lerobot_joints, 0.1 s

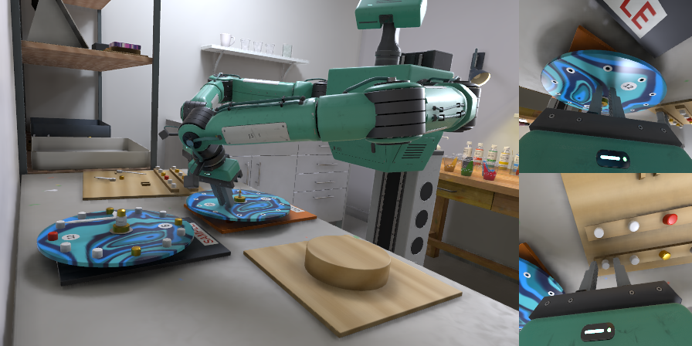R joints 93 44 -106 103 -91 76 -117, 580 -221 34, 0 0 -100, -8 -100 0, 30. L joints 86 21 -98 73 121 -86 78, 594 46 52, -46 -27 -84, 50 -87 0, 13. Torso joints 559. Base. Camera 962 799 292, -51 -84 -19, -86 50 8
{"right_j1.pos": 93.3, "right_j2.pos": 44.4, "right_j3.pos": -105.5, "right_j4.pos": 102.6, "right_j5.pos": -90.6, "right_j6.pos": 76.4, "right_j7.pos": -117.2, "right_grip.pos": 27, "left_j1.pos": 86.3, "left_j2.pos": 21.5, "left_j3.pos": -97.6, "left_j4.pos": 73.4, "left_j5.pos": 121.3, "left_j6.pos": -85.9, "left_j7.pos": 78.0, "left_grip.pos": 12, "t1.pos": 558.7, "forward.pos": 0.0, "left.pos": 0.0, "turn_left.pos": 0.0}

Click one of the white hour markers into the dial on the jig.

{"right_j1.pos": 93.3, "right_j2.pos": 44.4, "right_j3.pos": -105.5, "right_j4.pos": 102.6, "right_j5.pos": -90.5, "right_j6.pos": 76.3, "right_j7.pos": -117.3, "right_grip.pos": 27, "left_j1.pos": 85.9, "left_j2.pos": 21.4, "left_j3.pos": -97.9, "left_j4.pos": 73.3, "left_j5.pos": 120.8, "left_j6.pos": -85.5, "left_j7.pos": 77.9, "left_grip.pos": 12, "t1.pos": 558.2, "forward.pos": 0.2, "left.pos": -0.1, "turn_left.pos": 0.0}
